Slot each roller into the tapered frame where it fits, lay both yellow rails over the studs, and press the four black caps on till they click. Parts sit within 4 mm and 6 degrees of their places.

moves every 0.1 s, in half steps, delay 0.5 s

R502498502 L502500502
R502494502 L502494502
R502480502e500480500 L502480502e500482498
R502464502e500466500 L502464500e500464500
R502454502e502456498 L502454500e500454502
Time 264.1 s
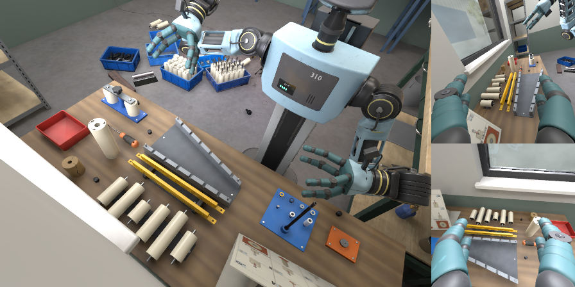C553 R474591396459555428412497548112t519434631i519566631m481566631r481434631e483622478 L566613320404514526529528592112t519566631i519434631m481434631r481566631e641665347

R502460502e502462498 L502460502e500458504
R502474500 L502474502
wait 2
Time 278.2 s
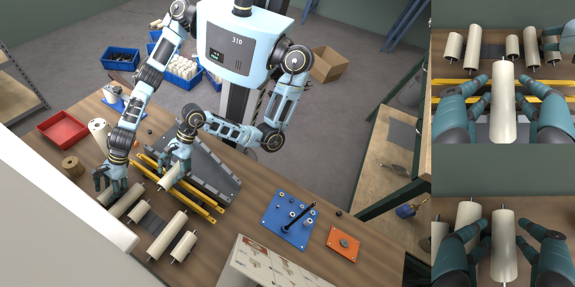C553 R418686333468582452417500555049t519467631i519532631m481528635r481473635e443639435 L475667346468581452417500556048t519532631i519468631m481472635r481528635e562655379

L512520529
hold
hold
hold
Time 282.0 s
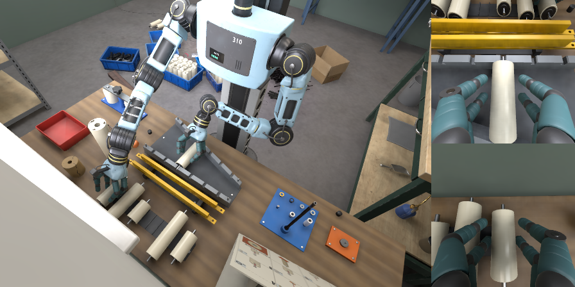C553 R418686333468582452417500555049t519467631i519532631m481528635r481473635e443639435 L485683374467580450417500555049t519532631i519467631m481465634r481535634e576661392

hold
L500492500e495498491
R500500502 L500480500e491496491
R500494502 L500462500e485496490
R500484502 L500444498e479496490
R500466502 L498428480e470494481
R504444502 L497422456e466488472
R515428506 L493432422e469484459
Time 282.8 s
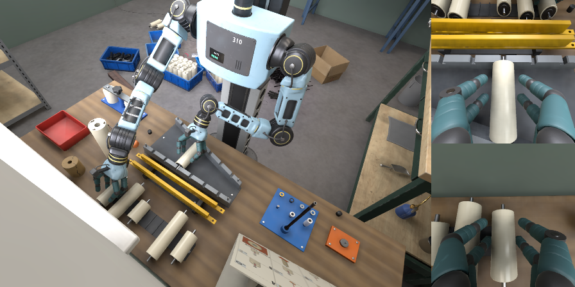C553 R418686333468582452417500555049t519467631i519532631m481528635r481473635e443639435 L485683374467580450417500555049t519532631i519467631m481467631r481533631e576661392

R532422512 L491446390502500500500e474478451
R564430527 L488460368e479474446
R597444539 L489470358502500500500e483470446
R623462548 L489478354e483468446
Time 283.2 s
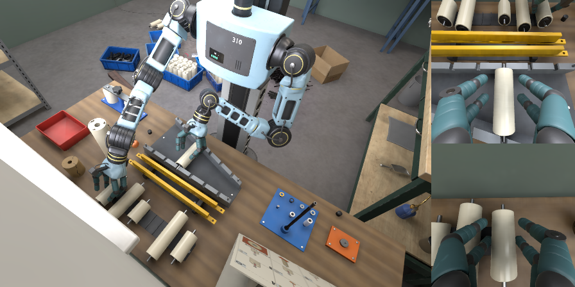C553 R418683333468582453417500555049t519467631i519532631m481528635r481473635e443638435 L485674372467580450417500555049t519532631i519467631m481467631r481533631e573661390

R633474553 L488482352500500500500e481466446
R637484554 L488488352e480464448
R639490554 L488494352500500500500e478460450
R642494556 L489504360e476462454
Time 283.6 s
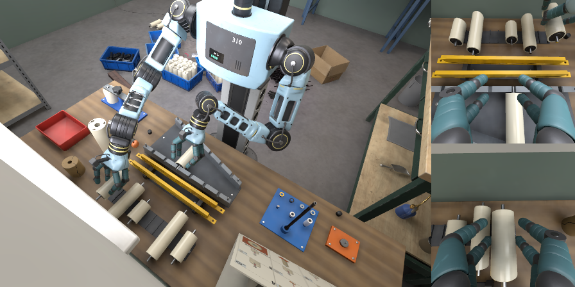C553 R424672335468582452417500555049t519467631i519532631m481528635r481473635e441639436 L483666355467581451417500556049t519532631i519467631m481467631r481533631e569658383

R642496556e543526505 L491512372e477464460
R642498556e547524502 L493520408
R640500556e552522500 L497522444
R640502556e558520497 L499518476
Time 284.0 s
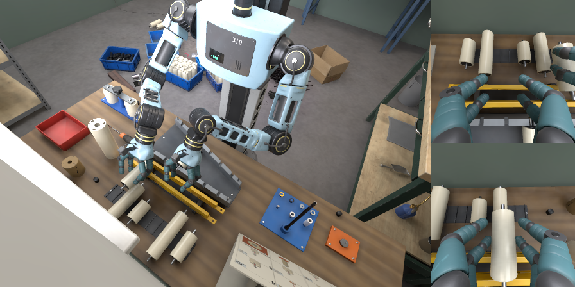C553 R444668343468582452417500555049t519467631i519532631m481528635r481473635e444644440 L480663332468582452417500556049t519532631i519467631m481467631r481533631e566653375

R640506556e566520498
R633514553e584528510
R623520548e591530517 L500500502500500500500
R591524535 L500500502
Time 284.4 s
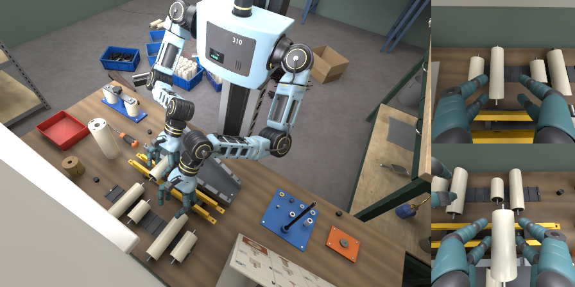C553 R466668351468582452417500555049t519467631i519532631m481528635r481473635e451649442 L479665313468582453417499556049t519532631i519467631m481467631r481533631e562647368

R555524524
R526516513
hold
hold
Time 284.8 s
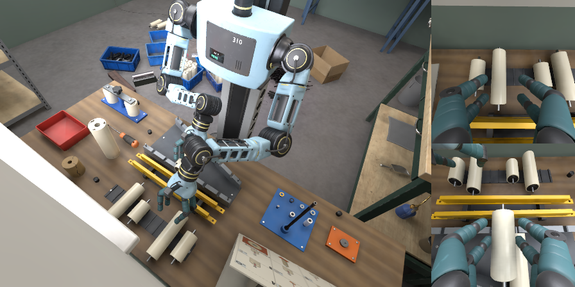C553 R488669359468582452417500555049t519467631i519532631m481528635r481473635e461652442 L479667311468582452417500556049t519532631i519467631m481467631r481533631e562647368

hold
hold
hold
hold
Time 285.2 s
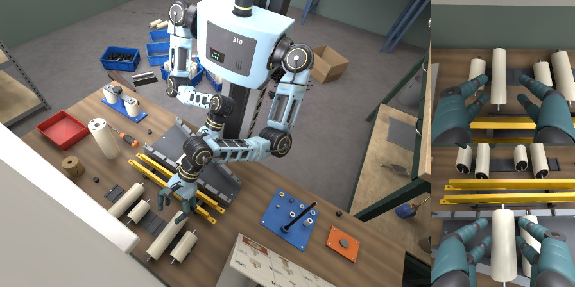C553 R497673363468582452417500555049t519467631i519532631m481528635r481473635e470655444 L479667310468582453417499556049t519532631i519467631m481467631r481533631e562647368

R498500502
L498496504
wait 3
L500498502
hold
hold
R500502504
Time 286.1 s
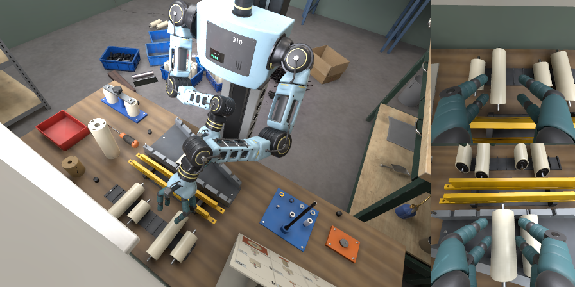C553 R497673363468582453417500555049t519467631i519532631m481528635r481473635e470656445 L479667311468582453417499556049t519532631i519467631m481467631r481533631e562647368

R501508506e509508511
R501518506
R501526506
R500532502
R498532500e508508517
R498530500
R498526500
R498520500
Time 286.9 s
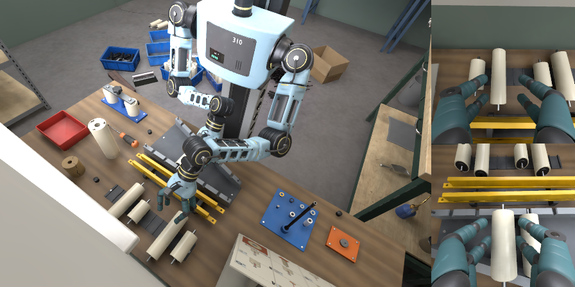C553 R497675363468582453417500555049t519467631i519532631m481528635r481473635e471656446 L479667311468582453417499556049t519532631i519467631m481467631r481533631e562647368

R500516502
R500510502
hold
hold
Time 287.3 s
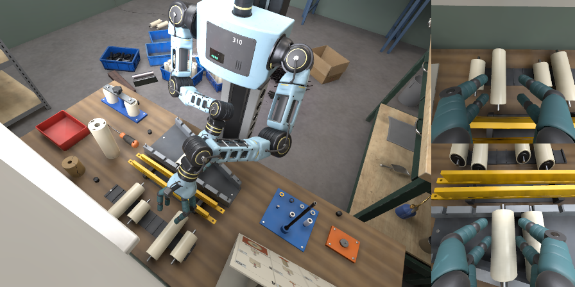C553 R497680363468582453417500555049t519467631i519532631m481528635r481473635e472658448 L479667311468582453417499556049t519532631i519467631m481467631r481533631e562647368

hold
Rm500505500r500495500
Rm500508500r500492500
Rm500510500r500490500
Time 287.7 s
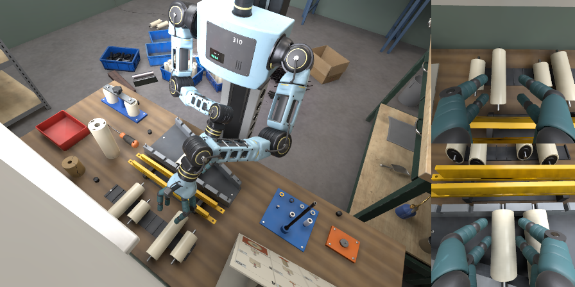C553 R497683363468582453417500555049t519467631i519532631m481528635r481473635e472658449 L479667311468582453417499556049t519532631i519467631m481467631r481533631e562647368

Rm500505499r500495499
Rm500500498r500501499
Rm500501498r500504499
Rm500500498
Rm500498498
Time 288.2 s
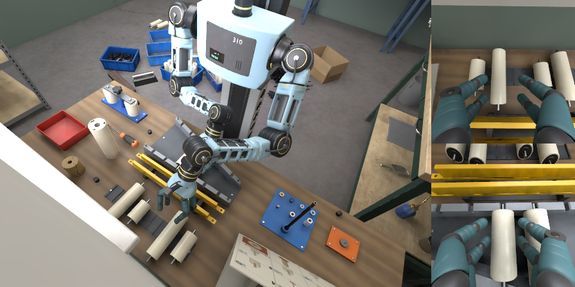C553 R497683363468582453417500555049t519467631i519532631m481532635r481468635e472658450 L479667311468582453417499556049t519532631i519467631m481467631r481533631e562647368

Rm500496499
Rm500497501
Rm500500501r500500499
Rm500502500r500500498
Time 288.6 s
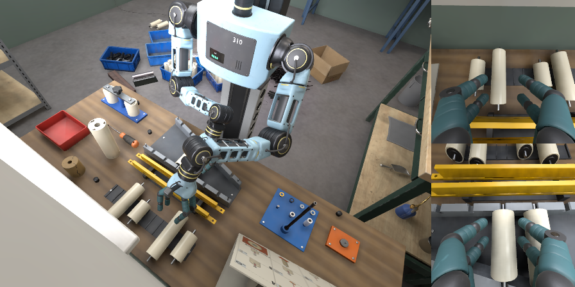C553 R497683363468582453417500555049t519467631i519532631m481533633r481467634e472658450 L479667311468582453417499556049t519532631i519467631m481467631r481533631e562647368

Rm500502499r500499498
hold
Rr500499499
R500490502
R500480502
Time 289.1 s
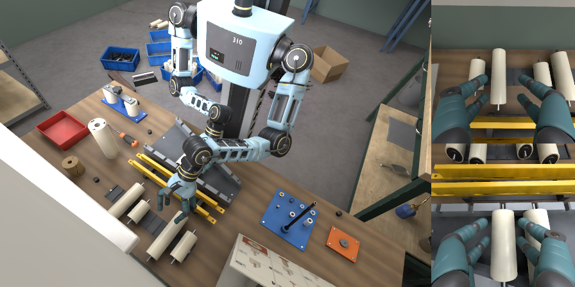C553 R497683363468582453417500555049t519467631i519532631m481531633r481468633e472658450 L479667311468582453417499556049t519532631i519467631m481467631r481533631e562647368

R500460502e490492483
R496442502e487488477
R478428501e479486474
R451422496 L498500502
R414432492 L486500504
R386446490 L468504506
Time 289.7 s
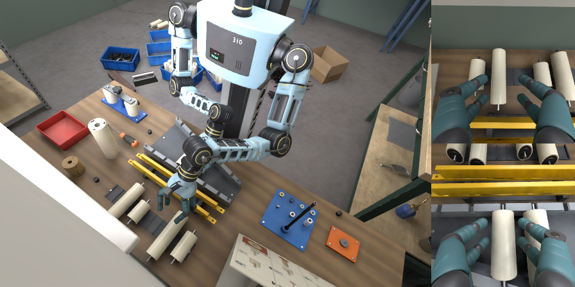C553 R497682363468582453417500555049t519467631i519532631m481533632r481467631e473658449 L479667311468582453417499556049t519532631i519467631m481467631r481533631e562647368

R364460488 L439508511
R355470487498500500500e425490515 L409512515
R351478488e425486517 L385516518
R351482488e428484519 L375520519
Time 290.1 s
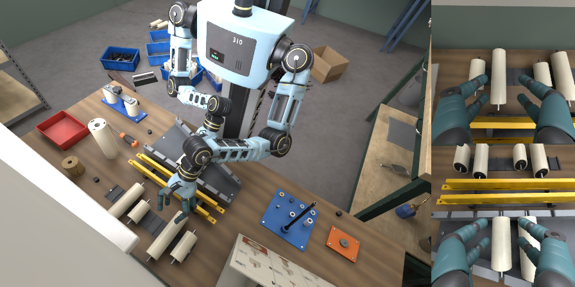C553 R494672362468582452417500555049t519467631i519532631m481533632r481467631e470656446 L479667311468582453417499556049t519532631i519467631m481467631r481533631e562647368

R351488488e432484520 L375526519
R351492488e438482518 L388532520
R357502487e444482519 L419530516
R372510489e452484518 L453526512
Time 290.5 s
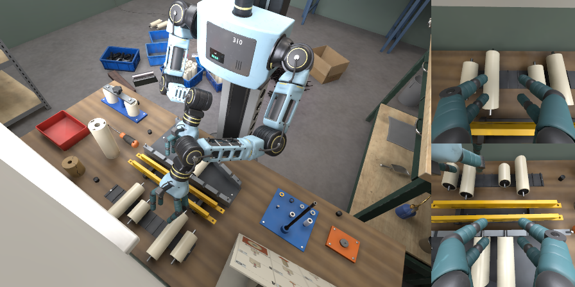C553 R475665360469582452417500555049t519467631i519532631m481533632r481467631e461655447 L471668311468582453417499556049t519532631i519467631m481467631r481533631e555645368

R407518493 L481516506
R445520497
R476516499
L502500502
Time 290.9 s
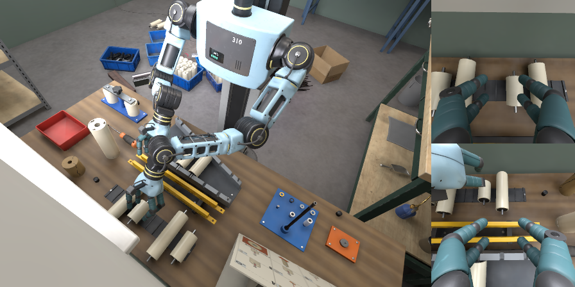C553 R451663358469582452416501555049t519467631i519532631m481533632r481467631e449653450 L451673314468582453417500555049t519532631i519467631m481467631r481533631e538637371

hold
hold
hold
hold
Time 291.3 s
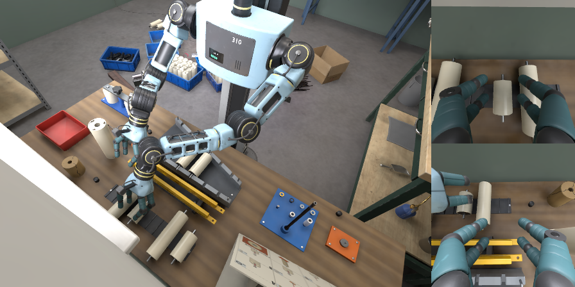C553 R434665356469582452417501555049t519467631i519532631m481533632r481467631e443651452 L445676315468582453417500556049t519532631i519467631m481467631r481533631e533634373

hold
R504498502 L504498500
R504498500
hold
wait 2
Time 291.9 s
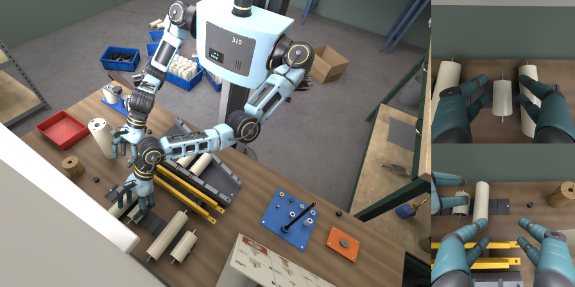C553 R433667356468582452417500555049t519467631i519532631m481533632r481467631e443651453 L445676315468582453417499556049t519532631i519467631m481467631r481533631e533634373

R502498502 L502510502500498500500
L502522502
L502536502
L502546502
L502544504
L502536504
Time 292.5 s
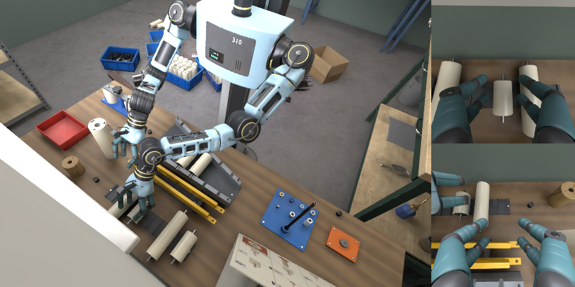C553 R433667356468582452417500555049t519467631i519532631m481533632r481467631e443651453 L445676315468582453417499556049t519532631i519467631m481467631r481533631e533634373

L502522502
L502512502
hold
hold
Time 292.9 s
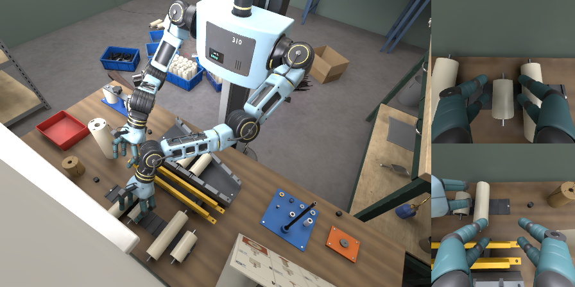C553 R433667356468582452417500555049t519467631i519532631m481533632r481467631e443651453 L445681315468582452416499555049t519532631i519467631m481467631r481533631e532634374

Lr500500499
hold
hold
Lm500511500r500490501
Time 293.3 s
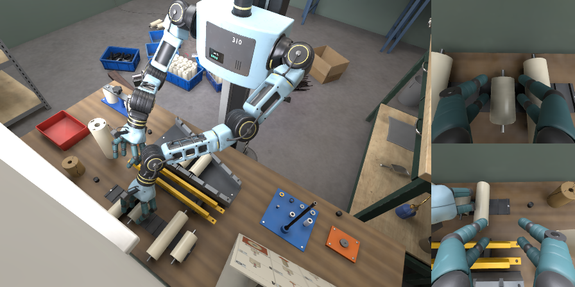C553 R433667356468582452417500555049t519467631i519532631m481533632r481467631e443651453 L445686315468582452416500555049t519532631i519467631m481467631r481533631e532635374

Lm500508502r500494503
Lm500508502r500494503
Lm500507502r500493502
Lm500508502r500492502
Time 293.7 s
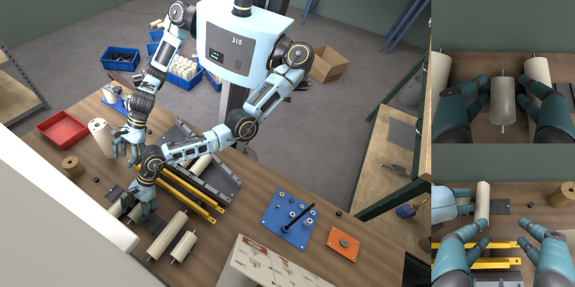C553 R433667356468582452417500555049t519467631i519532631m481533632r481467631e443651453 L445687315468582452416499555049t519532631i519467631m481467631r481532631e532635375

Lm500510500r500490500
hold
hold
Lr500491499
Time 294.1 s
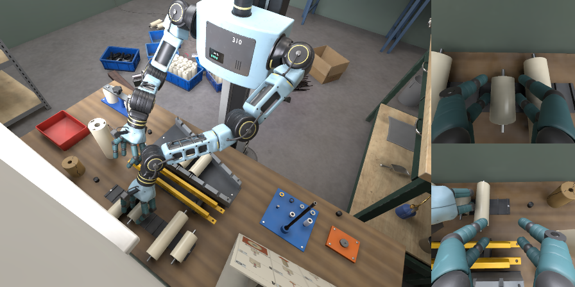C553 R433667356468582452417500555049t519467631i519532631m481533632r481467631e443651453 L445686315468582452416500555049t519532631i519467631m481471633r481528633e532635375

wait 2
L502494500
L502484500
L502468500
R502498500 L504448502
R503500490 L513430507
R503504471 L527422511
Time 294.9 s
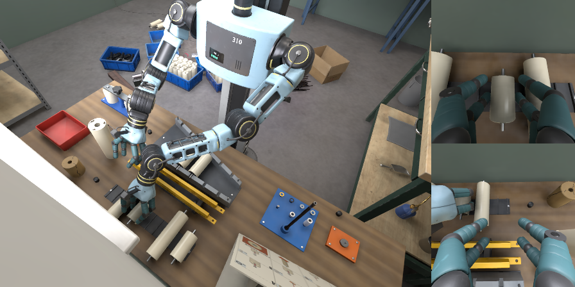C553 R433667356468582452417500555049t519467631i519532631m481533632r481467631e443651453 L445686315468582452416499555049t519532631i519467631m481472635r481527635e532635375

R501508441 L559430521e556534483
R498514416 L592444531e585552486
R499518391 L618462540e606564491
R500522381 L631474547e615564500
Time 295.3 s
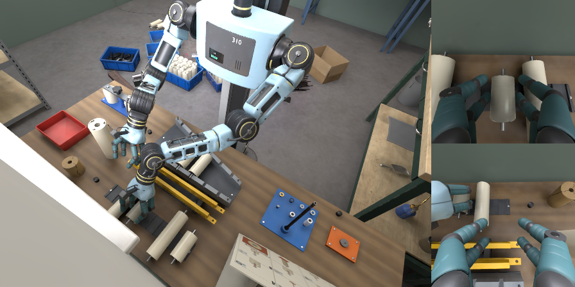C553 R433667356469582452417500555049t519467631i519532631m481533632r481467631e443651453 L445682315468582452416499555049t519532631i519467631m481472635r481528635e532635374

R500528381 L637484550e618558508
R499530393 L637490550e619548514
R499530426 L637494550e619540518
R501526458 L637496550e621530522
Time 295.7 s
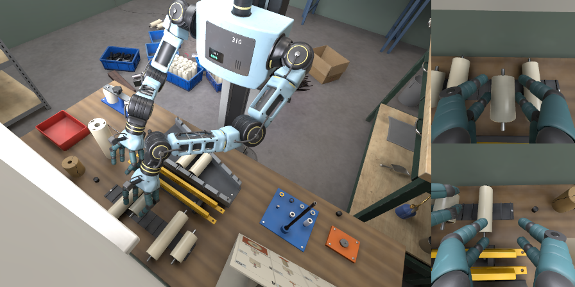C553 R433668348469582452417500555049t519467631i519532631m481533632r481467631e445648446 L452671317468582452416499555049t519532631i519467631m481472635r481528635e540640372

L637498552e624522527
L637500552e629512531
L637504550e633502536
L635508550e636490542
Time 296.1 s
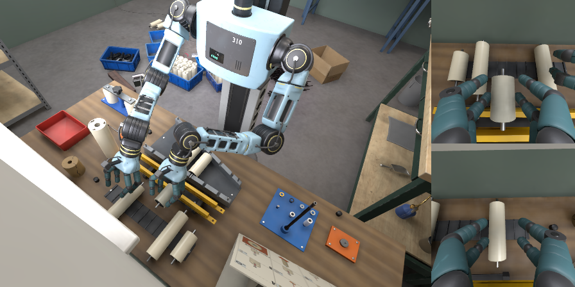C553 R432673329468582453417500556049t519467631i519532631m481533632r481467631e450639431 L473668324467582452417499555049t519532631i519467631m481472635r481528636e559650372

L629516547
L616522544
L584526532
L551524522
